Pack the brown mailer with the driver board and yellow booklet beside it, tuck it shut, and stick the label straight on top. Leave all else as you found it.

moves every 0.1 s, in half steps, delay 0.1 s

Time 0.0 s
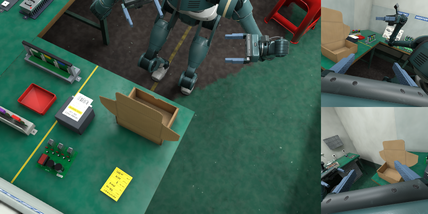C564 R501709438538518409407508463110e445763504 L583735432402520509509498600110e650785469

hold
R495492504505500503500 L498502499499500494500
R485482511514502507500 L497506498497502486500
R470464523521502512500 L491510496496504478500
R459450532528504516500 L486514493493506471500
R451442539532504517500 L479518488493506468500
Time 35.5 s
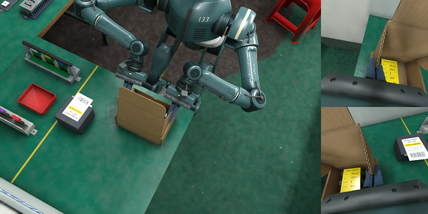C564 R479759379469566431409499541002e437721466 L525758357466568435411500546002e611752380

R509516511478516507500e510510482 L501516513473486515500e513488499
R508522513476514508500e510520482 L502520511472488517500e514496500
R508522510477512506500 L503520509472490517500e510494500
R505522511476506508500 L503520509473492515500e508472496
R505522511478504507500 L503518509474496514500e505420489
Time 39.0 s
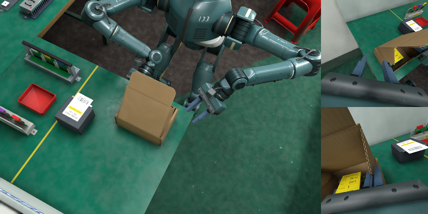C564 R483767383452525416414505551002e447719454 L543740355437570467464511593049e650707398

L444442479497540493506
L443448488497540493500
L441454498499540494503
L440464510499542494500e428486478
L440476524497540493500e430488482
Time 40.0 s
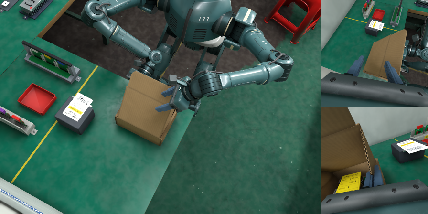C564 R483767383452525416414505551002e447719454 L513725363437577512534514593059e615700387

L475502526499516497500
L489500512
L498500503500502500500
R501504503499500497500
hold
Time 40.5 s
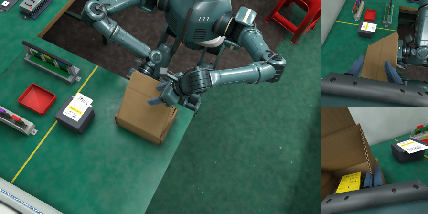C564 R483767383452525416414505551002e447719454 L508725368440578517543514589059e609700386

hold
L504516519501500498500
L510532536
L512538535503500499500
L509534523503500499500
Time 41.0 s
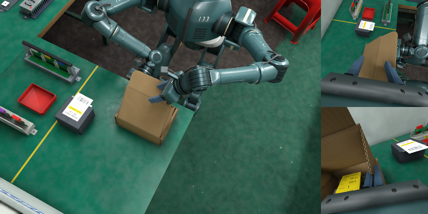C564 R483767383452525416414505551002e447719454 L510728372440578517543513589059e611701386

L505536513504500498500
L503538509
L503542507502502497500
L501540506502500497500
L501540503
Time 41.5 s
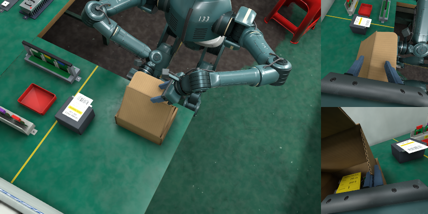C564 R483768383451524416414505551002e447719454 L511736376441578521544510589060e615704385

L501538503501500498500e504508498
L498536499e499508497
L496534492502500497500e493510495
L492532487502500497500
R500502500505498496513 L492530483
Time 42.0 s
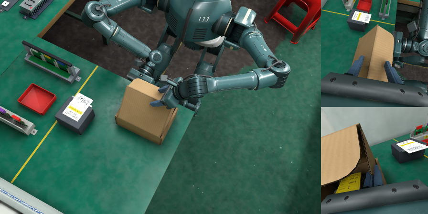C564 R483768383451524416414505551002e448719454 L511744375442578522544507590059e615706384

R497502501506494499500e496484509 L489526480503500499500
R497502505506492502500e500466510 L490522479503500499491
R505500518514494497500 L493514488
R515498532521496490500 L498506499
R523496545526496486500
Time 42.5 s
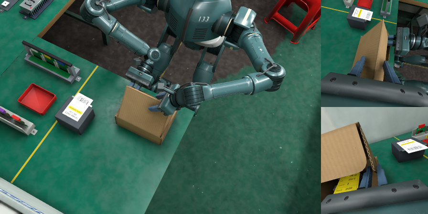C564 R483768386455531416412502548015e447714456 L509748372443578524544505590051e612709382

R524498550529496486500e486474527
R515498549532492485500e479470541 L499504497
R500496543532488488500
R478494536528482490500 L502506501497500501500
R460492531523478491500 L502510504494500501500
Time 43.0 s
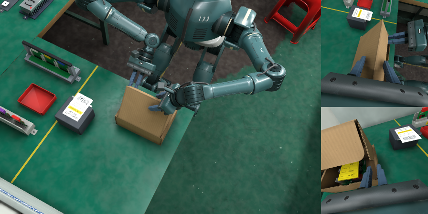C564 R486767398466557425409501542015e442708465 L510748372442578524544505590051e612709382

R445490530513484495500 L504516505491500503500
R435490531506492499506e462508598 L506520509487500505500
R435492521506490509500 L507526512483500508500
R437492510511482520509 L508532513481500506503
R447494500515476525500 L508536513480500508500
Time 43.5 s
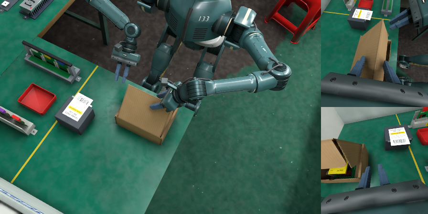C564 R471764405475565428404496529025e431709490 L511752375438577515543518588051e617709383

R455496496516474526506 L508540513479500510500
R459496489515474527500 L507540512478500511500
R459496486517472528506 L506542509477500509500
R455494484517472528500 L504538505480500508500
R452492482515472527505e499504509 L503534502484500506500e505490506
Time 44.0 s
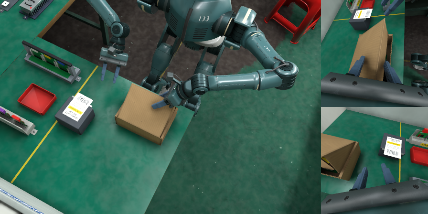C564 R460763403476569432404471504039e430708499 L513760379431572500541539583055e624709384

R451492476515472527500 L503530502491500503503
R448492474515472527500 L503526502498498499513
R445488470515472527500 L504520505512498493500
R447490471515474527500e499506487 L506512509522500489513
R453492473515472527500 L507512514530500484500
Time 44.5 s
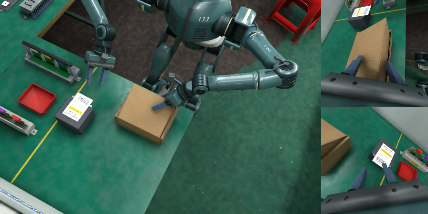C564 R446760397475573436416451476044e430708500 L514765380430572499540540582073e625709385

R460494477515472527500 L508512517531500483512
R468494483515472527500 L508514520531500483500
R475496488515472527500 L509514518533500484500
R484498492514472526500 L505514513532500485500
R492498494515472525500 L503514509529500486500
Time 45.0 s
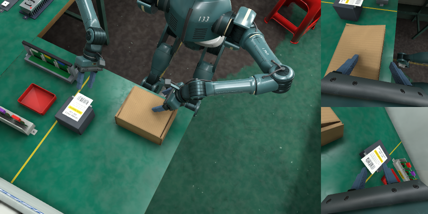C564 R437759392473575440439438450044e430707496 L515768384440578519543511589090e622713383

R497498498515474525500 L501516506
R497500501513476523500 L501518503
R499500502510482517500 L501516503
R499500502505488511500 L502512501
R498500499
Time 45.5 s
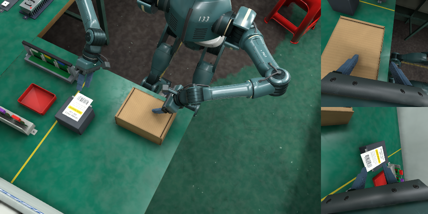C564 R437759391471577443463436433044e431706494 L516771385444578526544501590090e620716382

L500504500502500497500
hold
hold
R503520499 L501480498501500498476
R504540498e493524488 L505456493501498498460e504476508
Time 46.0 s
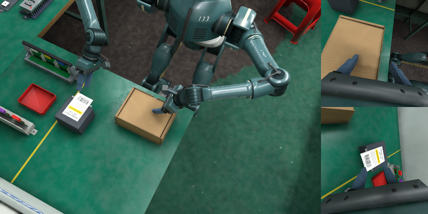C564 R436759391470576442465435432044e431706494 L516771385445579527544501590090e620716381

R501556491e494530481 L517442468499486494460
R497558486500502500500 L531450441497476491460
R494550481 L540460423496470488460
R492538480 L544470418498470489460
R492524483 L542478420498472489460
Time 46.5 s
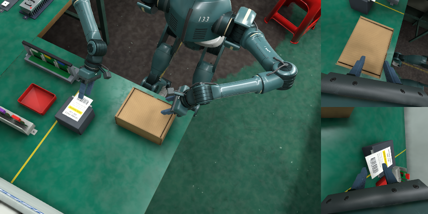C564 R436772388470576443464436432044e430711490 L523759373447583516528499596048e623709384

R493514488 L538482427497474491460
R495508494 L527488446496480492465
R498504496 L517492468498488496500
L507498486499494497500
hold
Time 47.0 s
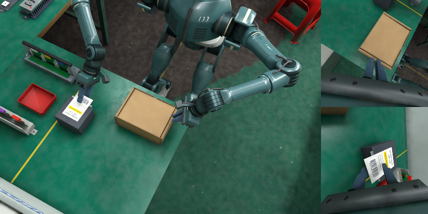C564 R435775386470576443464436432044e430713487 L530756359450586506511500599003e626707386

R498492496 L498500499
R497484493500500500497
R499482494 L500500500
R499486497
R498492499
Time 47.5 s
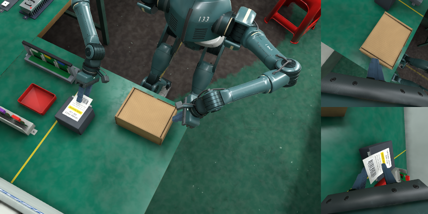C564 R434772385470576443464436432041e431712487 L530756358450587505510500599000e626707386

hold
hold
R500502500500500500460
hold
hold
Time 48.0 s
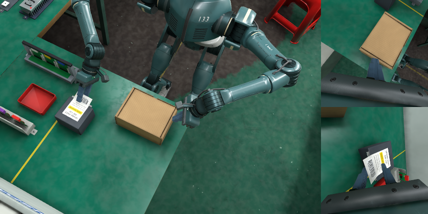C564 R435772385470577443464436432035e431712487 L530756358450587505510500599000e626707386

hold
hold
hold
hold
hold
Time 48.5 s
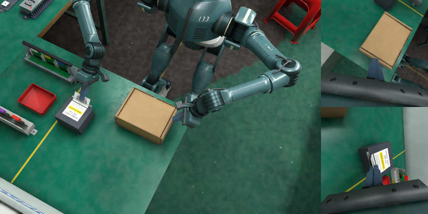C564 R435771385470576443465435432000e431712487 L530756358450587505510500599000e626707386

R498502499
R498494499497500501500
R500480500492500504500
R501460503483500510500
R503448507474502514500
R503438509468502515500
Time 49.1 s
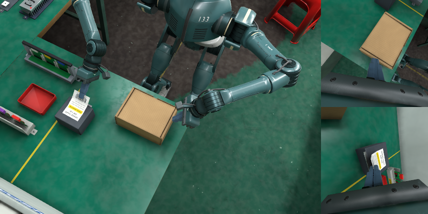C564 R435766385467570437468429438000e430711489 L530756358450587505510500599000e626707386

R505436511468500515500e493500539
R512436518478500511500e498490535
R526442522
R557456512495500504500
R589472498492498504500
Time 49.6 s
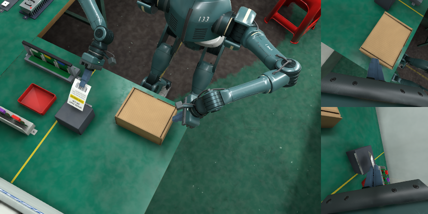C564 R439750390460554425475416453000e429710498 L530756358450587505510500599000e626707386

R610490488493498503500
R612500485494498501500e527472424
R612504482e539468415
R612506482497498501500e545472412
R612508485e552478410
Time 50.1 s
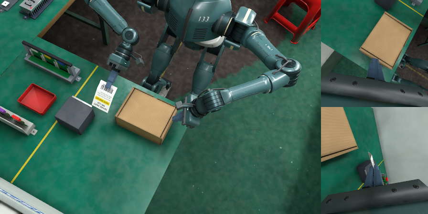C564 R466748386461549422477413457000e435704483 L530756358450587505510500599000e626707386

R611510483497498501500e559482410
R611512483e568486411
R609518482500498500500
R601528487
R587534489501498503500
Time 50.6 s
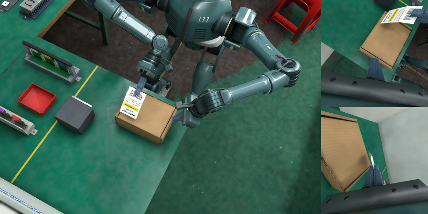C564 R495752382461547421478412458000e451700460 L530756358450587505510500599000e626707386

R562532494
R539522495
R517510497
R506504499
hold
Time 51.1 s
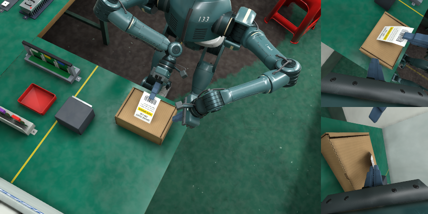C564 R507758380461547421480412458000e463703448 L530756358450587505510500599000e626707386

hold
R500512500 L475506505e478490497
R500522500500498500500 L450512509
R500532500 L425516514
R500536500 L414520516
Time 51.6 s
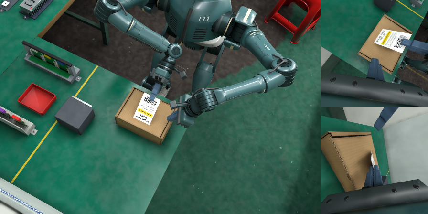C564 R507761381462547420480412458000e463704447 L523757359450587506510500599000e622706385

R500532500 L407520519
R500526500 L408520517
R500516500 L417526516497498501500
R500510500 L431534513
L460538509e461510500
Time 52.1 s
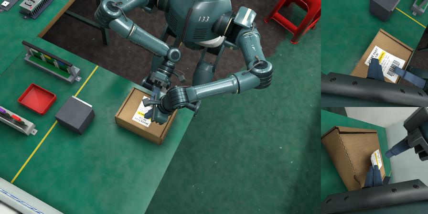C564 R507767381462547420480412458000e464708445 L501764364451587505510500600000e601707383

L486532503e484508499
L501520498
L501512498
L500510500
L500514500
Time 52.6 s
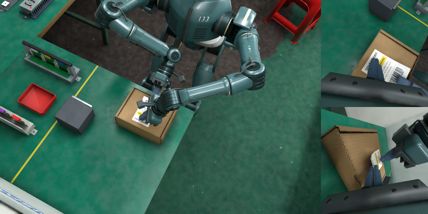C564 R507767381462547420480412458000e464708445 L497770364450587505509500600000e596709383

L500510500
hold
L500502500
hold
hold
R500498500501500498516 L500508500
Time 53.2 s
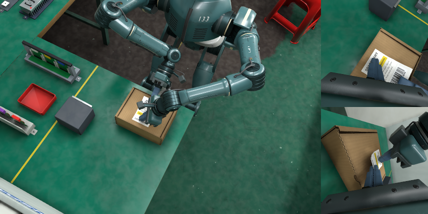C564 R507767380462547420480412458000e464708445 L497771365450587504509500600000e596710382

R500494500 L500512500
R500494500500500500500 L500514500
R501494503
R505490511
R511484522
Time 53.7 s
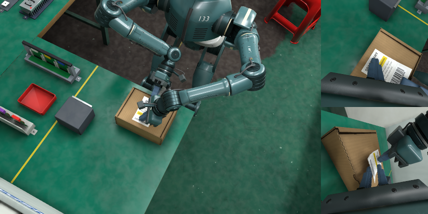C564 R507766381462547420480412458016e463708445 L497771365450586504509501600000e596710382

R517476538e508476506
R522468549500500500509 L500512500
R514466551 L500502500
R497472547500500500519 L501492503
R465476541 L508488517
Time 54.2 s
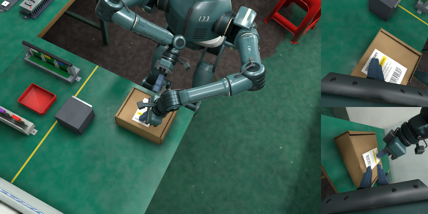C564 R511759392462547420480412458016e465702447 L497771365450587504510500600000e596710382

R436478537500500500524 L515486532
R411486531 L520498538
R398494522e416502591 L518508537
R401500517e424506594 L511518522
R414502516 L503520509
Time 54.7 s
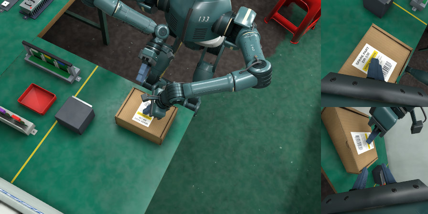C564 R492755400463547420480412457040e448700463 L501770373450587504510500600000e600706383

R449502511 L500516500
R481502504
hold
hold
hold
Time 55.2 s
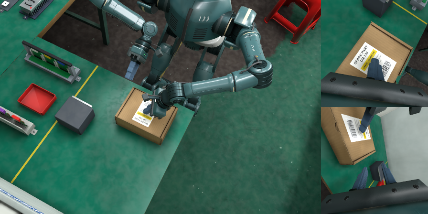C564 R483755402463547420480412457040e439702475 L501771373450586504509501600000e601707383

L500510500
L500502500
L501492503
L508486517
R500498500 L515486532
L519496540e518476510
L520508538e516480508
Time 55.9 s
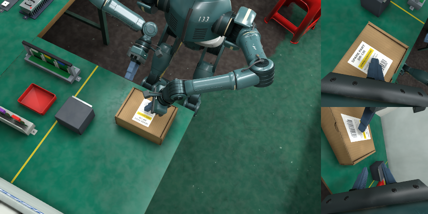C564 R483755402463547420480412457040e439702475 L503769376450587504510500600000e603705384

L513518523e508492503
L506522509
L501516503
L499510502
hold
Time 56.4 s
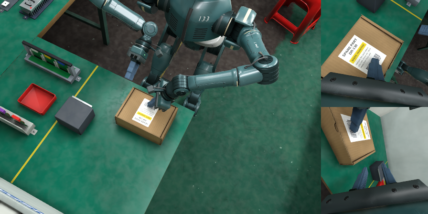C564 R483755402462547420480412457040e439702475 L505772381450586504509501600000e605702385

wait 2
L499506502501500498511
L499482502
L505456496503500499521
L526442472
L554450450503502499516
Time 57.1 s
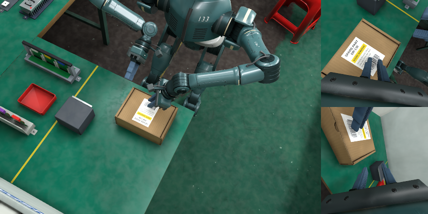C564 R483755402463547420480412457040e439702475 L506766381450586505509500600020e606701385

L569464434
L573474431500500500510
L572482433e557514505
L566484439e546510507
L550488454
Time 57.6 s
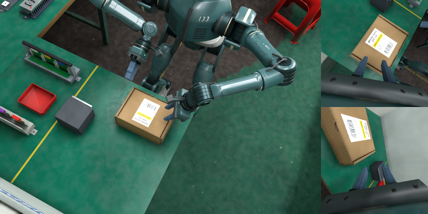C564 R483755402463547420480412457040e439702475 L524758364450586505510500600040e621704386

L531494473
L513496487
hold
L500500500
hold
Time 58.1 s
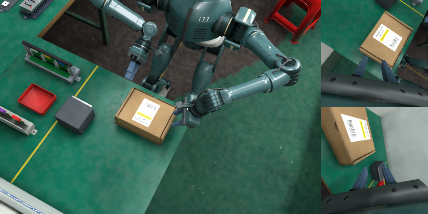C564 R483755402462547420480412457040e439702475 L530757359450587505510500600040e626706386

hold
hold
hold
hold
hold
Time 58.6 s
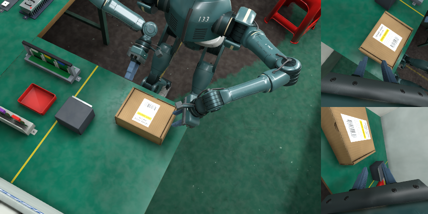C564 R483755402462547420480412457040e439702475 L530757359450587505510500600040e626706386

hold
